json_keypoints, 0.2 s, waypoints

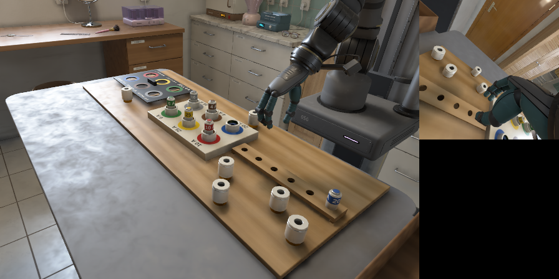R 481 76 132, 0 0 -100, 97 -26 0, 33, tips 13 16 104, 20 62 105, 6 63 105. Base. Camera 938 408 408, -55 -66 -52, -78 62 4
{"arm": {"points": [480.5, 76.2, 252.4, 454.9, 82.6, 132.3, 506.3, 69.0, 132.4], "thumb": [12.9, 16.3, 104.2], "index": [20.2, 61.7, 105.4], "middle": [5.6, 62.5, 105.5]}, "base": [0.0, 0.0, 0.000]}

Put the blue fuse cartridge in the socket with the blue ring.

{"arm": {"points": [485.6, 167.1, 253.1, 459.2, 171.6, 133.1, 511.5, 162.2, 133.1], "thumb": [13.1, 16.1, 104.2], "index": [20.2, 61.8, 105.4], "middle": [5.5, 62.6, 105.4]}, "base": [0.1, -0.1, 0.000]}
